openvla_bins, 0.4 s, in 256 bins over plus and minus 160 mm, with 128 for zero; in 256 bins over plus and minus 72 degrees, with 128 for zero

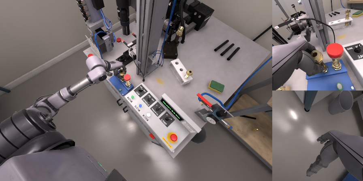R 221 796 808, -28 86 43, 51 -24 83, 96, tips 15 -12 123, 26 106 124, 5 106 125, -16 106 122, -40 102 103. L -99 -111 775, 23 50 84, -61 74 -28, 29, tips 16 -24 124, 22 -68 126, 5 -67 125, -12 -42 57, -28 -40 52. Base. Head 40 68. Camera 1635, 0 -37 -93

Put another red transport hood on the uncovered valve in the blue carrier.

128 128 128 128 128 128 255 128 128 128 128 128 128 128 128 128 128 128 128 128 128 128 102 110 113 133 120 128 146 127 134 128 129 122 128 128 121 128 128 129 132 128 129 131 128 128 128 128 128
